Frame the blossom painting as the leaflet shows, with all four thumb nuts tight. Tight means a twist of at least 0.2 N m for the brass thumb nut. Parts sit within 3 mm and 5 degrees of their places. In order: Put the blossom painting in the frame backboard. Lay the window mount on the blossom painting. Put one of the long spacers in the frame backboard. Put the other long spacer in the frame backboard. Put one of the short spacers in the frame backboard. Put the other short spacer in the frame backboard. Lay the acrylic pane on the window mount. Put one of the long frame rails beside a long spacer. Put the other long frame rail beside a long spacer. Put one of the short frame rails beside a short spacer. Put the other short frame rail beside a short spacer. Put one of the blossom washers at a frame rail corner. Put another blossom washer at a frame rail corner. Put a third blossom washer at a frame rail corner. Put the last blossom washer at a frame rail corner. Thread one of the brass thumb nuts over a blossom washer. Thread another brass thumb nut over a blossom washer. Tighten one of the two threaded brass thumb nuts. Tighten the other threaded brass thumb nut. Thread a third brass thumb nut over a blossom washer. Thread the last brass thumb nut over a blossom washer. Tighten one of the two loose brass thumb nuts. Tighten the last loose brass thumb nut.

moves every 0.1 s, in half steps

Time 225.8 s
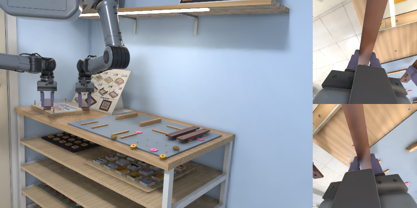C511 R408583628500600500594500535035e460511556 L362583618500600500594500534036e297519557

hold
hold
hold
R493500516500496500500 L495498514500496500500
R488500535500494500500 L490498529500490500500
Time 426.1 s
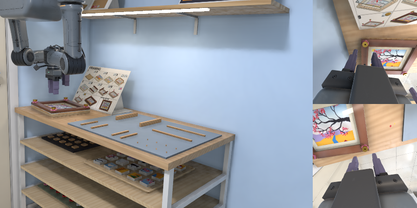C511 R362569641500600500573500432044e410521566 L352568724501600500557499418044e321521640

R500496500500490500500
hold
hold
hold
hold
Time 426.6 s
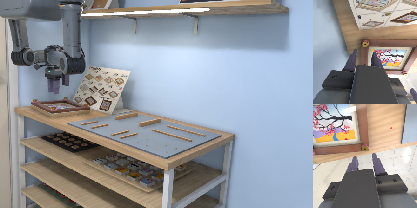C511 R362568641500600500576500435044e410521566 L352568724500600500557499418044e321521640

hold
hold
hold
hold
hold
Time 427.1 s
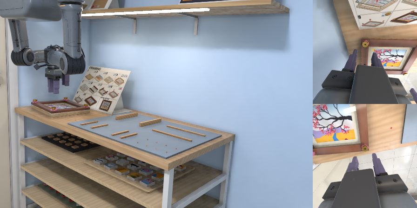C511 R362568641500600500576500435044e410521566 L352568724500600500557499418044e321521640

done
